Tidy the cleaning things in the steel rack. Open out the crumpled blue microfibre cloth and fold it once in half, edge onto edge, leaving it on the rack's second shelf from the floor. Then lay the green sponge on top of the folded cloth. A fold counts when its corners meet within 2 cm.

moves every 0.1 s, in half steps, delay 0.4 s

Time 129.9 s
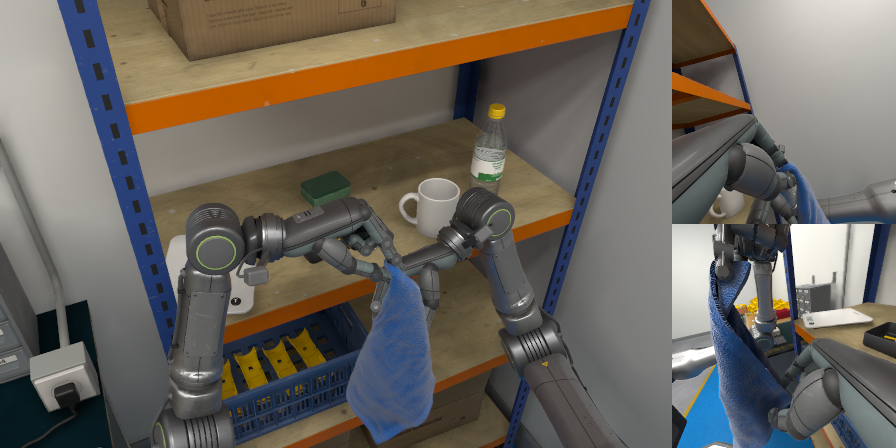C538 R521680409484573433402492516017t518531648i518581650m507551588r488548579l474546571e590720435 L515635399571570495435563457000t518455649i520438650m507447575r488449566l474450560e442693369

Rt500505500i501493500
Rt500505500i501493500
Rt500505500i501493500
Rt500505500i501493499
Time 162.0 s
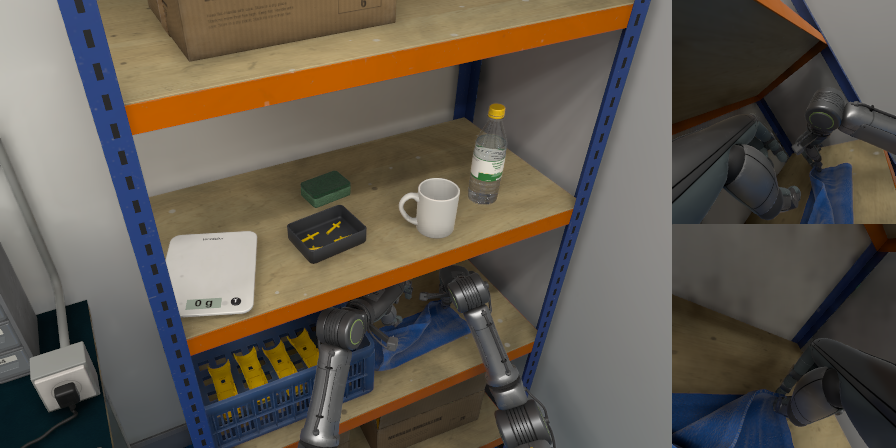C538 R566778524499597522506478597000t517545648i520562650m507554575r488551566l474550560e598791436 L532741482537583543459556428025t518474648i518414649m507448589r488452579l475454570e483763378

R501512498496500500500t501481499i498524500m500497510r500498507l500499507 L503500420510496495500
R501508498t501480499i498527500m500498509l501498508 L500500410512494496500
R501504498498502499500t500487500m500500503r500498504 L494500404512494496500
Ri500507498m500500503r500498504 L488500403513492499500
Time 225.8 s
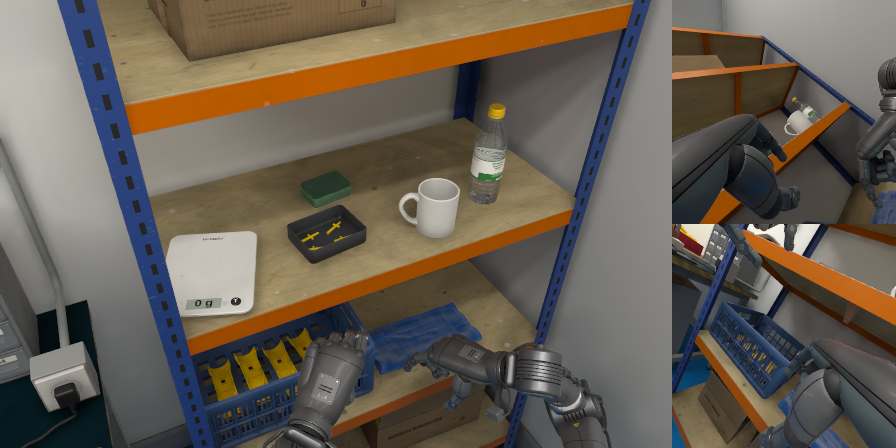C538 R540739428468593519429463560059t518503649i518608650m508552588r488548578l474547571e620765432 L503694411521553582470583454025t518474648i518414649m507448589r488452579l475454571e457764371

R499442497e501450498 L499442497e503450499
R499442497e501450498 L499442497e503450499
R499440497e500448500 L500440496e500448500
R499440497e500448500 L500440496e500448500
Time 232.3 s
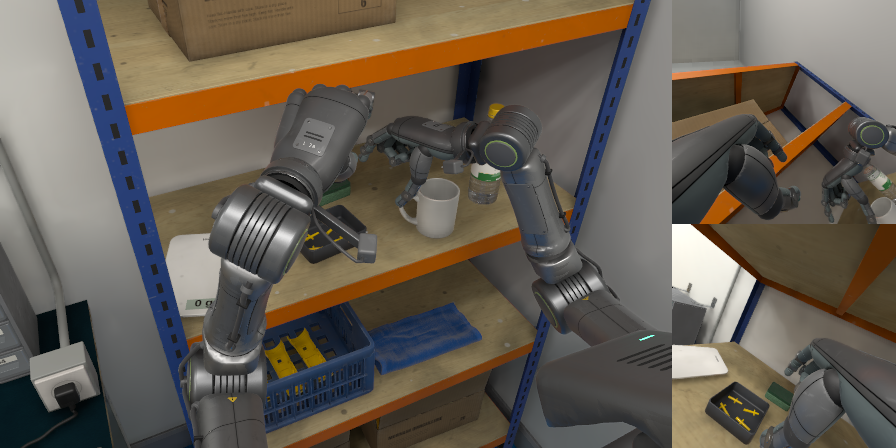C538 R513641469456587522442453567059t518503649i518608650m508552588r488548579l474547571e594679426 L503590411521553582470583454025t518474648i518414649m507448589r488452579l475454571e458660371

R453536611497516475500
R459534600491516469500
R462534582488514465500
R461532562486514465500
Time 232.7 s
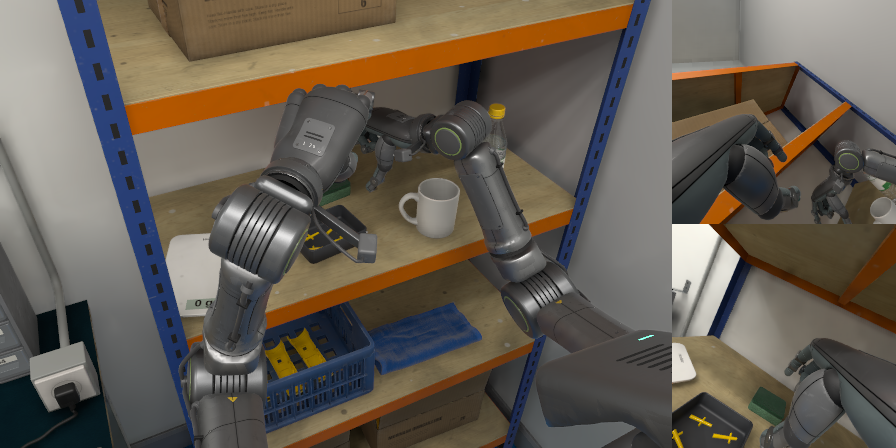C538 R503647490463589527446456572059t518503649i518608650m508552588r488548579l474547571e580676425 L503590411521553582470583454025t518474648i518414649m507448589r488452579l475454571e458660371

R462532543484512464500
R463528529484512464500
R466524515485510466500
R473518504489508472500
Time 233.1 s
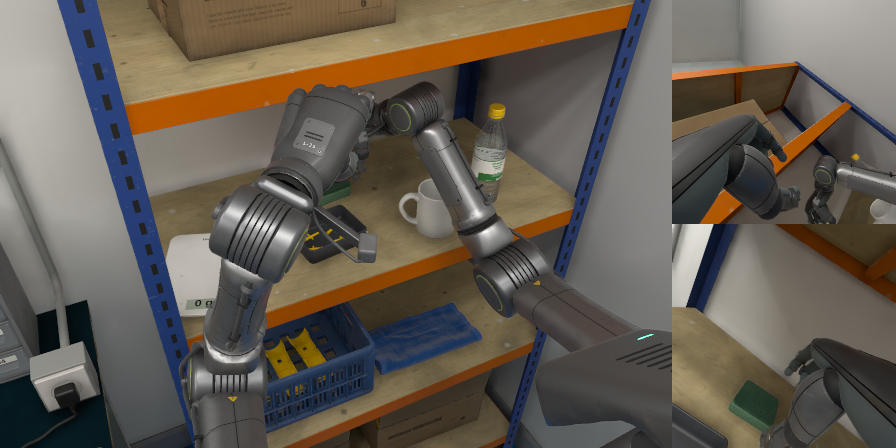C538 R497655506484596521445473579059t518503649i518608650m508552588r488548579l474547571e567662426 L503590411521553582470583454025t518474648i518414649m507448589r488452579l475454571e458660371

R484512498493506480500
R493504495
R498500495500502496500
R501496496
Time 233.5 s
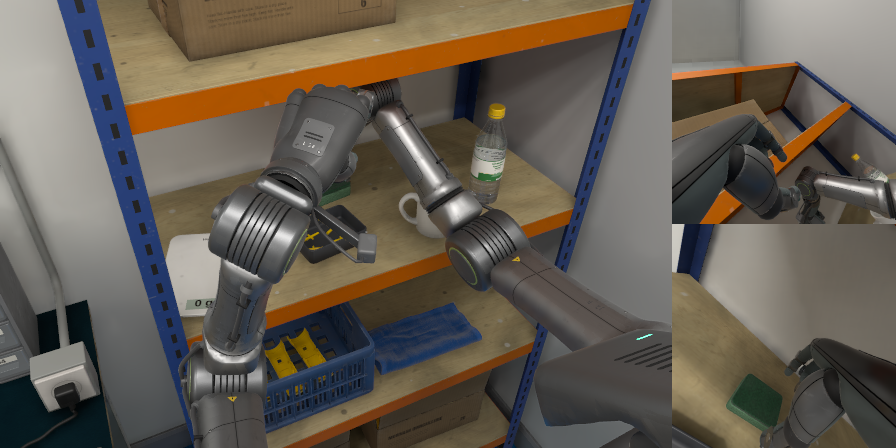C538 R492660509504599512447492584059t518503649i518608650m508552588r488548579l474547571e554646424 L503590411521553582470583454025t518474648i518414649m507448589r488452579l475454571e458660371

R501496496
hold
hold
hold
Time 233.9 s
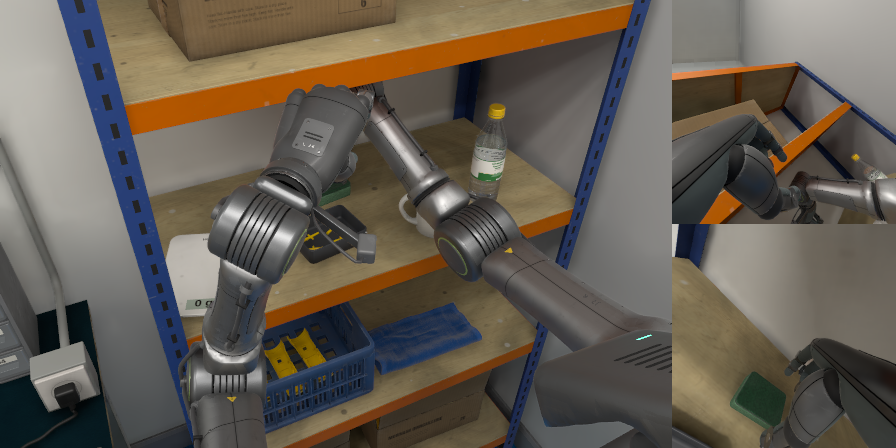C538 R491661509509599510448496585059t518503649i518608650m508552588r488548579l474547571e551643423 L503589411521553582470583454025t518474648i518414649m507448589r488452579l475454571e458660371

R502498494
hold
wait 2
R493516497502496501500t500499500
R483536500504494501500t500502500i500497500
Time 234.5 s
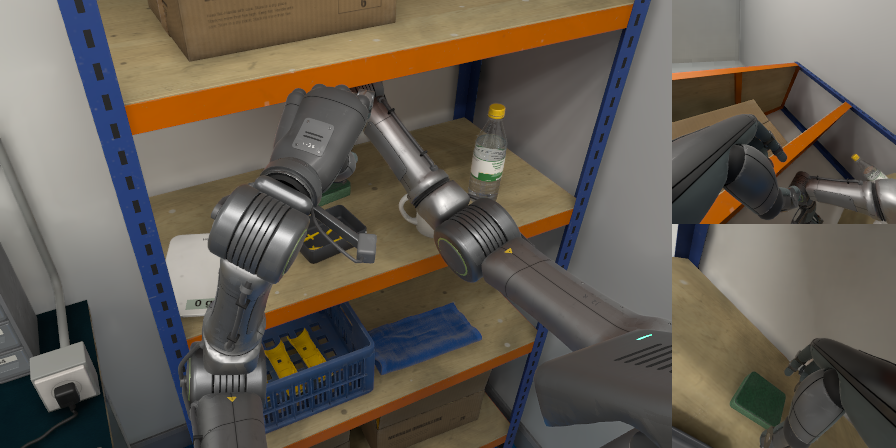C538 R491661509509599510448496585059t518503649i518608650m508552588r488548579l474547571e551643423 L503590411521553582470583454025t518474648i518414649m507448589r488452579l475454571e458660371

R483556500
R489562500502496501500i500497500
R497556497t500502500
R500542496t500501500
R500524496t500505500i500495500m500500497r500500498l501500498
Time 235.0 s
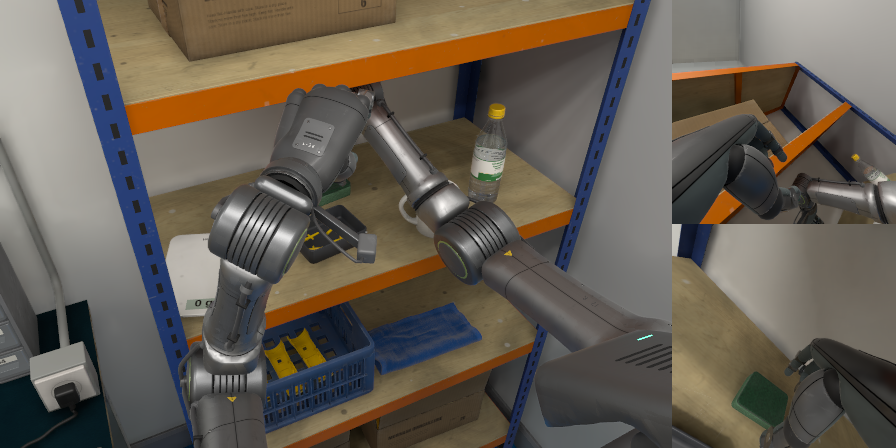C538 R489665509509599512446495584058t518503649i518607650m508552588r488548579l474547571e551646422 L503589411521553582470583454025t518474648i518414649m507448589r488452579l475454571e458660371

Rt500500499i500499500m499500500r500499500l501500500 L501498496
Rr500500501
Rt500499500m500500502r500500501l500500501
R503498497i500501500
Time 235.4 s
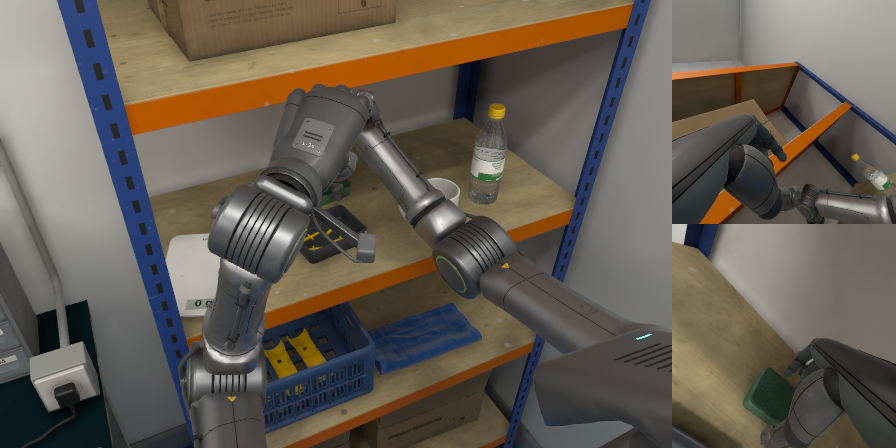C538 R488674510508599512445495583055t518505649i518605650m508552588r488548578l474547571e551652422 L503590411521553582470583454025t518474648i518414649m507448589r488452579l475454571e458660371

Rt500503500
Rt500506500i500496500
Rt500509500i500493500
Rt500511500i500490500
Rt500511500i500490500
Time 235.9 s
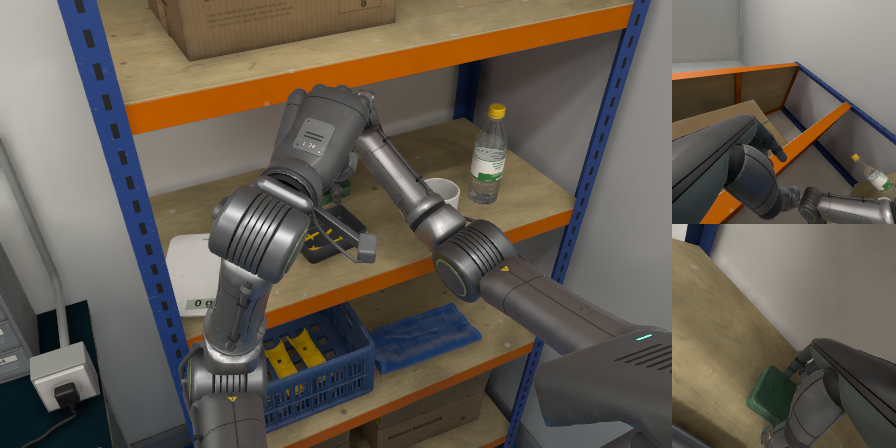C538 R488675510508599512445494583054t518506648i518604650m508552589r488548579l475547571e551653421 L503590411521553582470583454025t518474648i518414649m507448589r488452579l475454571e459660371

Rt500510500i500489500
Rt500502500i501496500m500500499
Rt500507499i501491499m500500497r500500497l500500497
Rt501512498i502488498m500500496r500500496l501500497
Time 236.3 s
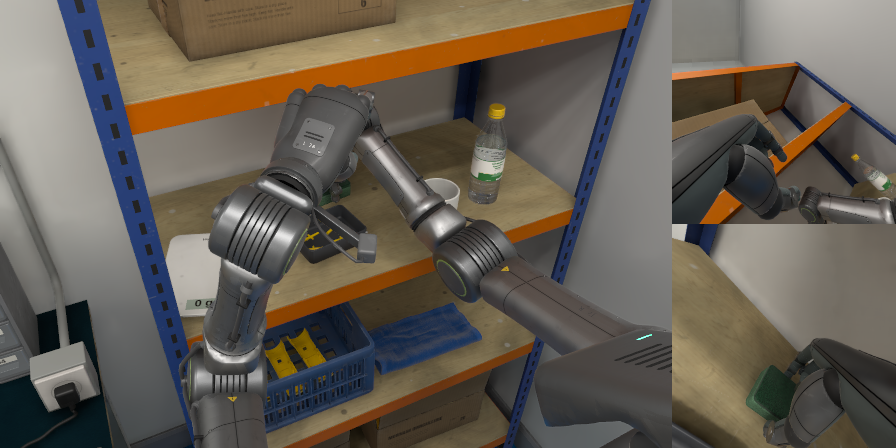C538 R488675510508599512445494583040t518516648i518596650m508552589r488548579l475547571e551653422 L503590411521553582470583454025t518474648i518414649m507448589r488452579l475454571e459660371

Ri501488498m500500496
Rt501511498i501489498m500500496r500500497l501501497
Rt500510499m500500496r500500497
Ri500491499m500500496r500500497l500500497
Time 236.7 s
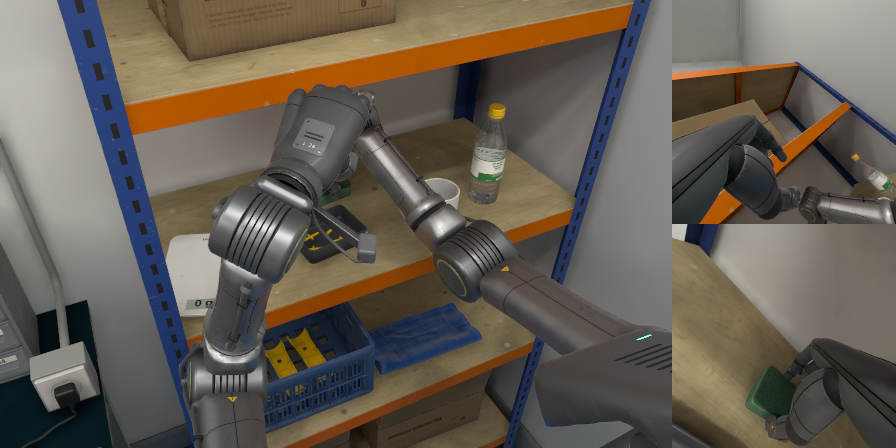C538 R488675510508599512445494583033t518521648i518590649m508552587r488548577l475547570e551653422 L503590411521553582470583454025t518474648i518414649m507448589r488452579l475454571e459660371

Rm500500496r500501497l500500497
Rm500500496r500501497
Rt501506499i501494499m500500496r500501497l500501497
R500494496t501504500i501496500m500501498r499501498
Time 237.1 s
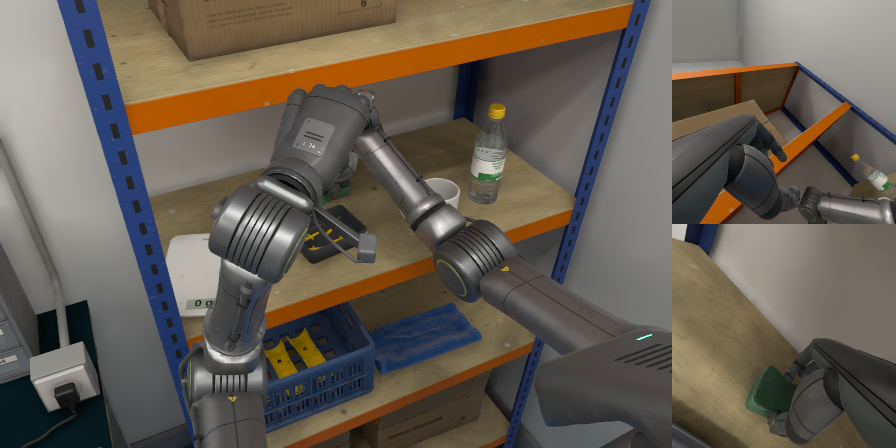C538 R488675510508599512445494583024t518526647i519585649m508552581r489548573l475548566e551653422 L503590411521553582470583454025t518474648i518414649m507448589r488452579l475454571e459660371

R501476496t500503500i500497500m500501501r499502499l500501500
R501452496t500503500i500497500m500500504r499501502l500500502
R501436496m500500505r500500503l500499503
R500436496t500504499m500499505r500499504l501499503
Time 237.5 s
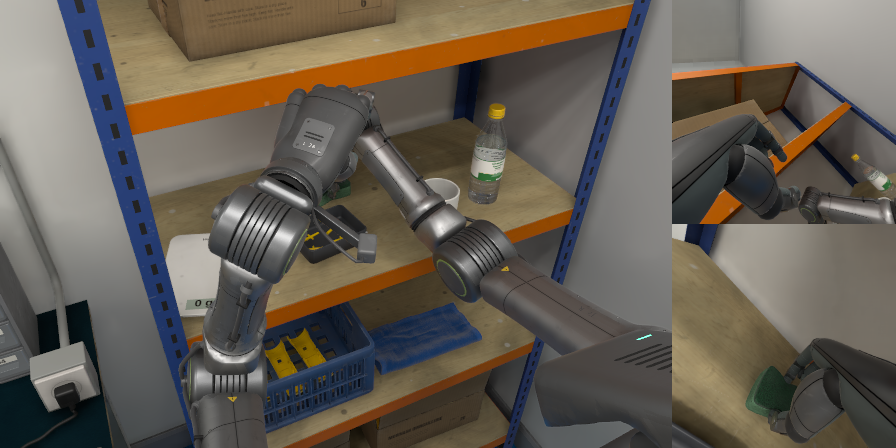C538 R488675510508599512445494583023t518527648i518584649m508552576r489549569l475548563e551653422 L503590411521553582470583454025t518474648i518414649m507448589r488452579l475454571e459660371

R500456496i500496499m500500504r500499504l501499503
Rt500504499m500500503l501500503
Rt500504500m500500503r500500503
Ri501496500l500500502
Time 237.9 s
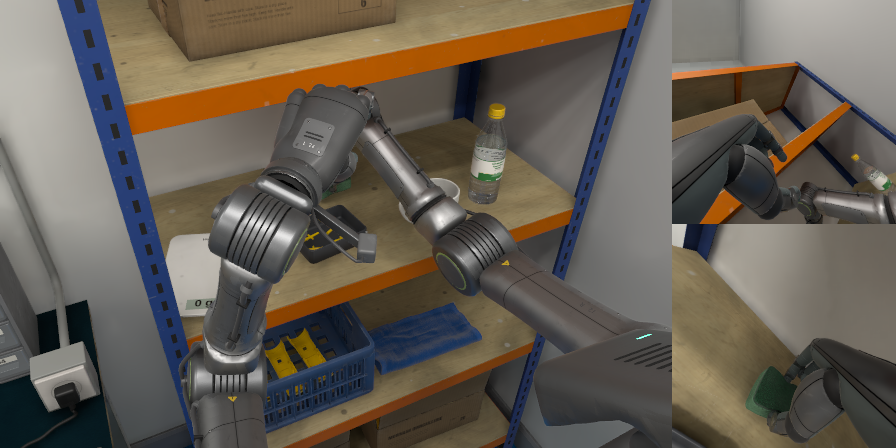C538 R488668510508599512445494583027t518525648i518586650m508552581r488549571l474548565e551647422 L503590411521553582470583454025t518474648i518414649m507448589r488452579l475454571e459660371

Rt500504500
R500496494502500501500m500500501r500499501
R497490486507500505500m500500501
R492484477513498511500
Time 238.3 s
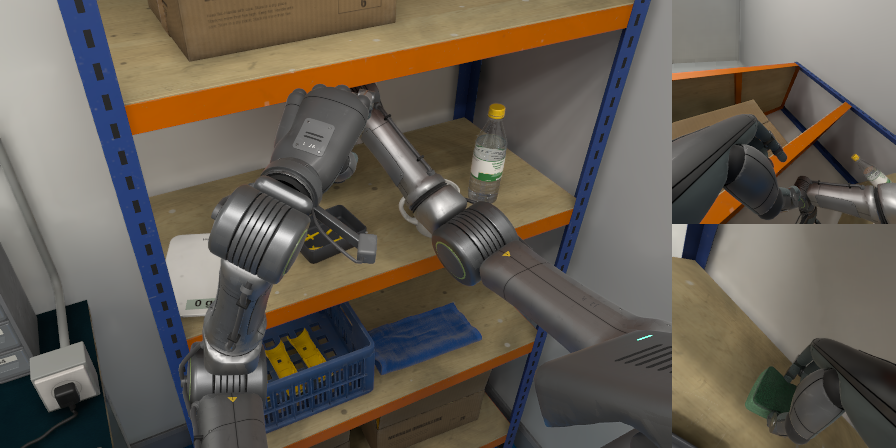C538 R488664510508599512445495583028t518524648i517587649m508552585r488549575l475547568e550644422 L503590411521553582470583454025t518474648i518414649m507448589r488452579l475454571e459660371

R492476465517496517500m500500501l501500501
R495470453520494521500r500500501
R503464443519492522500
R512462430516492525500
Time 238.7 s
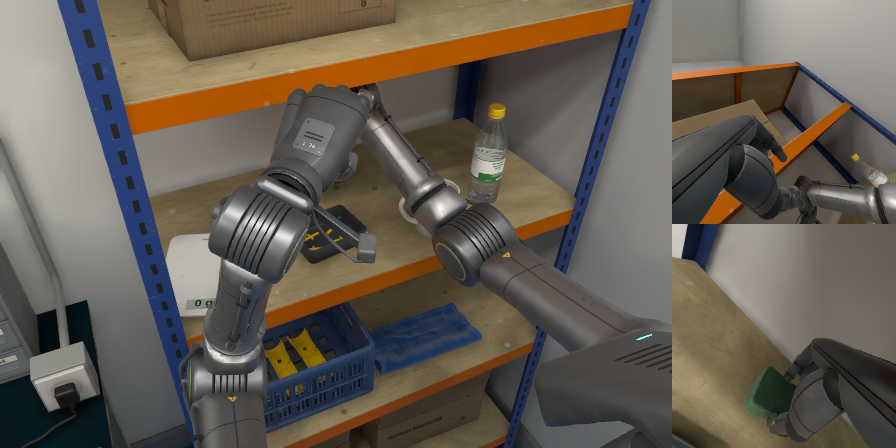C538 R488663509507599514445492583029t518523649i518588650m508552586r488548577l474547569e551649422 L503590411521553582470583454025t518474648i518414649m507448589r488452579l475454571e459660371

R522462421514490525500
R536466407510488523500
R547470394507484522500
R557478385504482519500
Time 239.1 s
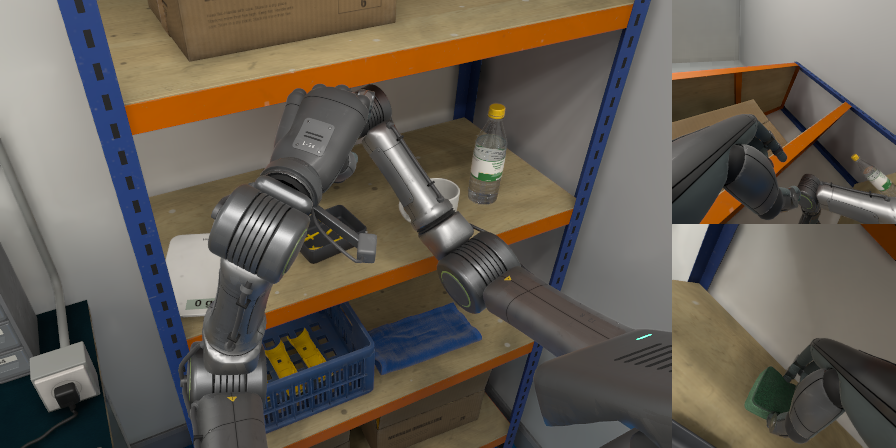C538 R486658502494596526444475579029t518523649i518588650m508551587r488548577l475547570e556664421 L503590411521553582470583454025t518474648i518414649m507448589r488452579l475454571e458660371

R561484380501482515500
R564492379498482510500
R566498380497482507500
R565508381496482505500
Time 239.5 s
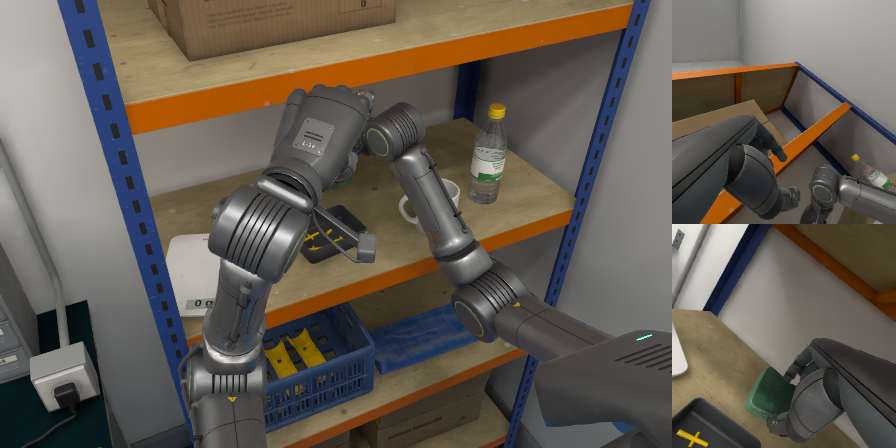C538 R492652486478592532443461573029t518523649i518588650m508551587r488548578l475547570e564679418 L503590411521553582470583454025t518474648i518414649m507448589r488452579l475454571e458660371

R564518383495484502500
R565530388492484499500
R566542390490484498500
R565556399489486496500
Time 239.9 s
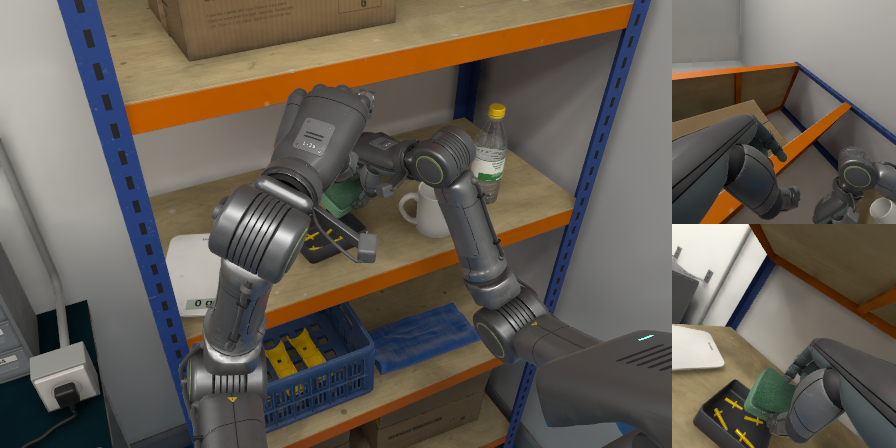C538 R503651465468590530439456566029t518523649i518587650m508551587r488548578l475547570e575689417 L503590411521553582470583454025t518474648i518414649m507448589r488452579l475454571e458660371

R563568404489488496500
R562578417485492494500
R560588427483494494500
R559600441479496492500
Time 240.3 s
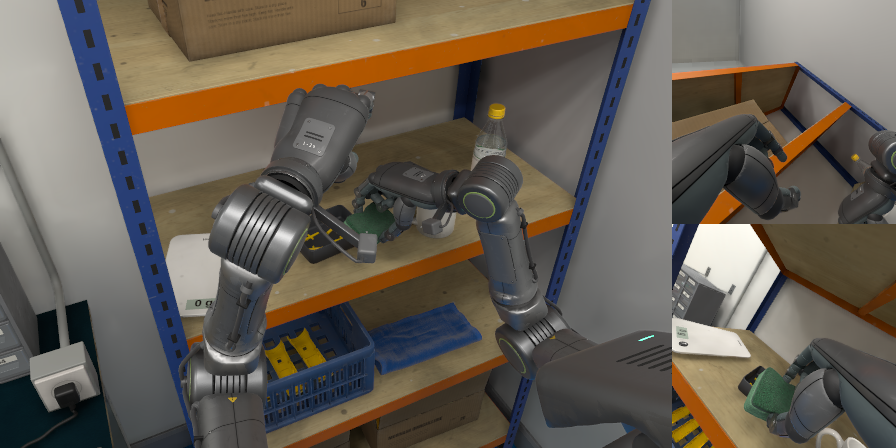C538 R514657446465590524434458562029t518523649i518587650m508551587r488548578l475547570e586697414 L503590411521553582470583454025t518474648i518414649m507448589r488452579l475454571e458660371

R556608455480498490500
R555614470480502490500
R553618480481508488500
R550620493483512489500
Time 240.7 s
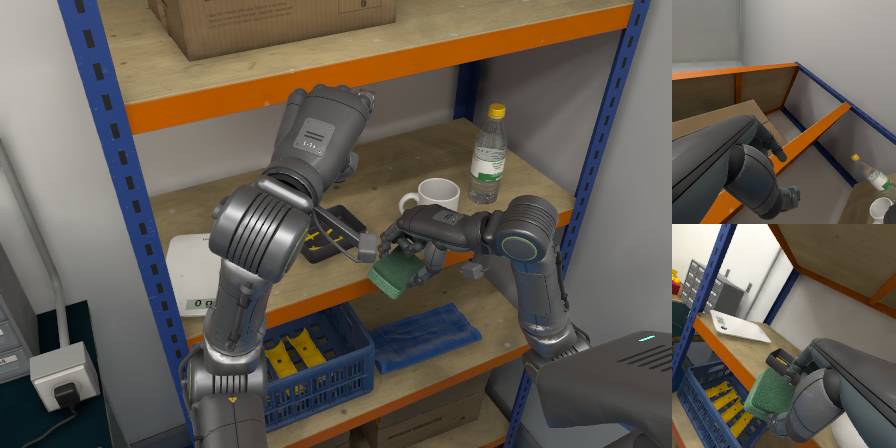C538 R525671432466593516430464562029t518523649i518587650m508551587r488548578l475547570e598708407 L503590411521553582470583454025t518474648i518414649m507448589r488452579l475454571e458660371

R546620509485514490500
R538618530488514491500
R531616548493516491500
R523610562497516492500
